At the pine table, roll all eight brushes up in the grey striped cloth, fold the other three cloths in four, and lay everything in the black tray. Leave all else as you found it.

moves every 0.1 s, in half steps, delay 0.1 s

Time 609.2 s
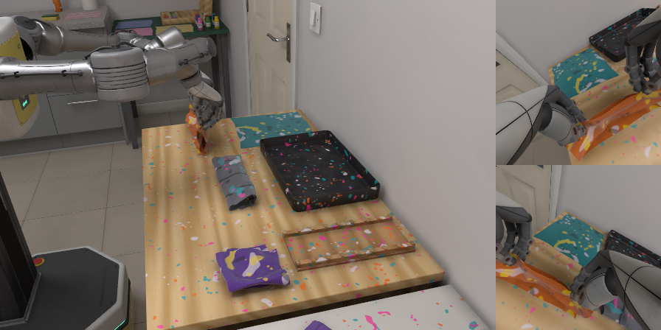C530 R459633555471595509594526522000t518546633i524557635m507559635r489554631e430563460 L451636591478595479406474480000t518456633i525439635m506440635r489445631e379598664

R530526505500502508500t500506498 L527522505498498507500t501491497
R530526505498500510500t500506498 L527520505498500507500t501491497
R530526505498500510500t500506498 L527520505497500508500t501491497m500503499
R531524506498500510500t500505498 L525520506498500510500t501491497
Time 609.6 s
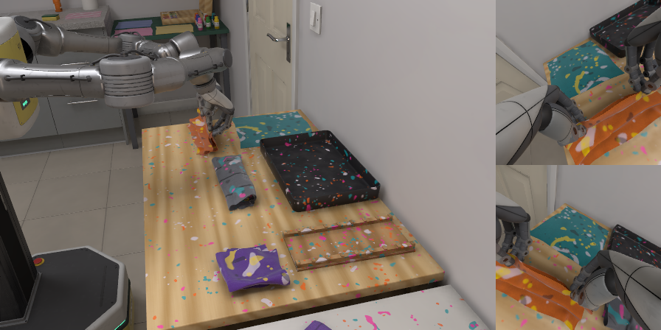C530 R466639556464593508592533521000t518546633i524557635m507559635r489554631e432569465 L457641593472593478408467480000t518456634i525439635m506440635r489445631e382599660

R528522506498500507500t500505498 L525518506500500508500t501491497
R527520505498500507500t500505498 L523514503498500507500t501491497
R524516505t500506498 L520512503497500506500t501491497
R521512505500500503500t500506498 L517508503498500504500t501491497
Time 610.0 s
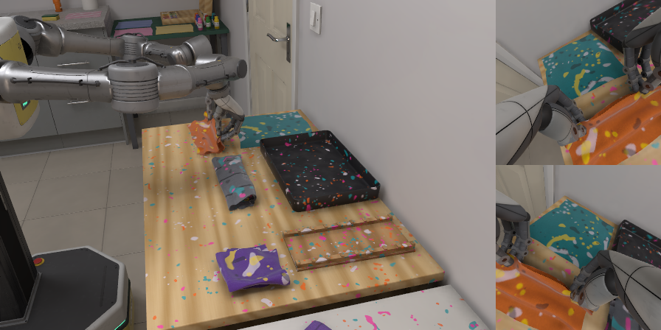C530 R472644558458590506589540520000t518545633i524557635m507559635r489554631e433574471 L462645594465591477410460480000t518456634i525439635m506440635r489445631e386599656

R517510503500500503500t500506498 L514506503500500503500t501491497
R516510502498502504500t500505498 L514506503500500503500t501491497
R514508503t500505498 L511504503t501491497
R511504503t500505498 L508502503t501491497
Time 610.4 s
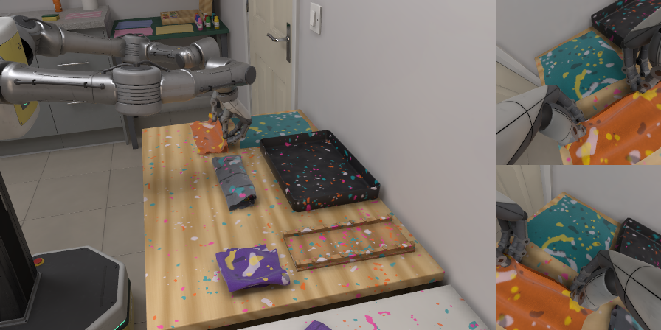C530 R477647559455589506588543520000t518546633i524557635m507559635r489554631e433576476 L466647595462589476412457481000t518456634i525439635m506440635r489445631e388599653

R506502503500498500500t500504499i500496499 L506500500501500501500t500492497
R503498500t499499501i500500499m500501500r500503500 L503500500t500497499i499503499m500501499r500497500
R501498499500500500500t499493501i500505500m500504500r500508500 L500498500500500500500t499504500i500499500m500497500r500493500
R500496500t498491501i500508500m500505500 L500496500t499507501i500496500m500495500r500492500
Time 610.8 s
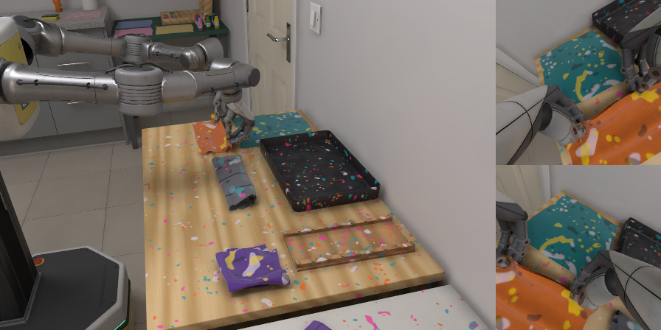C530 R479648559454589505587544520000t518546633i525557635m507559635r489554631e433578478 L468648595461589476412456481000t518456634i525439635m506440635r489444631e389599652

Rt499494501i500505501m500503501r500506500 Lt499507501i500497500m500496501
R499496499t499494501i500505501m500504501r500506500 L500496500t499507500i500494500m500495500r500494500
R500496497i500503500 L500496500t499503500i500498500m500498500r500497500
R501494499t499494500i500505500m500506500r500507500 L500494500t499505500i500495500m500495500r500494500
